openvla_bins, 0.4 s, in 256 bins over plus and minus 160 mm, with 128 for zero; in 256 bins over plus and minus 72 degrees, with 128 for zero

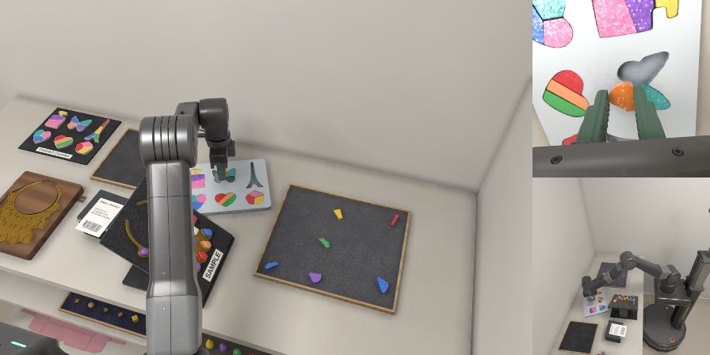R -131 -15 1423, 1 69 73, -4 -73 69, 24. Base. Camera 1084, -2 -68 -73

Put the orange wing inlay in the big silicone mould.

120 134 145 128 128 127 46 128 128 128
